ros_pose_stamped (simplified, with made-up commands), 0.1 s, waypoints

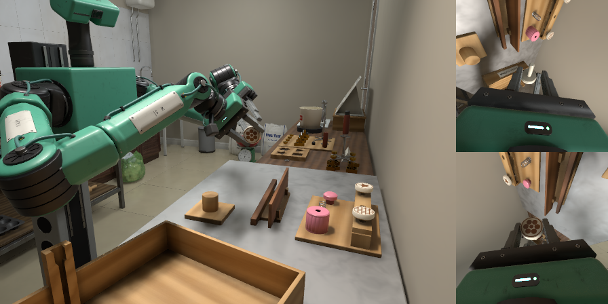R 641 -70 1028, 60 54 -59, -70 0 -71, 45. L 623 -6 1049, 58 -56 -58, 71 0 71, 40. Base. Camera 815 -876 1206, -28 92 -26, 96 29 0
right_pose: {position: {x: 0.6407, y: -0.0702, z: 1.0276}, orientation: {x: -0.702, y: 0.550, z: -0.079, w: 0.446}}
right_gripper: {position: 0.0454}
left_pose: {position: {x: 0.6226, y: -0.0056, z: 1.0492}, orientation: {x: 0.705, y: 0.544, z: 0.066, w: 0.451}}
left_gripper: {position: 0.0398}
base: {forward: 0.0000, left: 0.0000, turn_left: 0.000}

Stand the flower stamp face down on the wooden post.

right_pose: {position: {x: 0.6408, y: -0.0709, z: 1.0276}, orientation: {x: -0.706, y: 0.547, z: -0.083, w: 0.442}}
right_gripper: {position: 0.0410}
left_pose: {position: {x: 0.6359, y: -0.0163, z: 1.0335}, orientation: {x: 0.707, y: 0.541, z: 0.067, w: 0.450}}
base: {forward: -0.0002, left: -0.0006, turn_left: 0.000}
